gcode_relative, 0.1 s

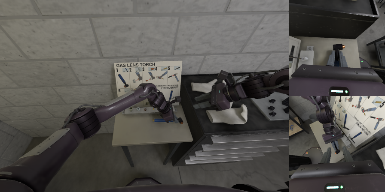R 445 -271 233, 30 59 -75, 89 -45 0, 37. L 461 -213 49, -12 -60 -79, -99 8 9, 13. Base. Camera 133 -9 651, 66 -3 -75, -6 -100 0

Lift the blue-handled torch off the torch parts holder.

T1 G91 G1 X3.7 Y8.2 Z-4.3 A-0.2 B0.1 C0.3 S37.5
T2 G91 G1 X-1.7 Y8.3 Z2.8 A-0.6 B1.6 C1.6 S0.3
